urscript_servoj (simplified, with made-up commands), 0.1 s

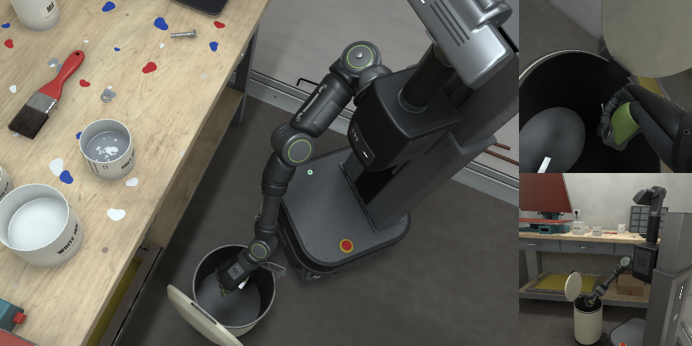R joints 63 -16 33 42 43 28 -76, 483 136 309, 0 0 -100, 96 27 0, 2, tips 18 36 97, 22 57 96, 7 50 65, -12 47 58, -26 45 54. Torso joints 479. Camera 674 350 1736, -26 -34 -90, -91 39 12
servoj([1.1013, -0.2845, 0.5776, 0.7293, 0.7540, 0.4948, -1.3201])
rq_move(250)
set_thumb([0.018, 0.036, 0.097])
set_index([0.022, 0.057, 0.096])
set_middle([0.007, 0.050, 0.065])
set_ring([-0.012, 0.047, 0.058])
set_little([-0.026, 0.045, 0.054])
set_torso([0.479])

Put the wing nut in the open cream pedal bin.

servoj([1.0997, -0.2850, 0.5774, 0.7275, 0.7540, 0.4943, -1.3204])
rq_move(246)
set_thumb([0.018, 0.034, 0.097])
set_index([0.022, 0.058, 0.096])
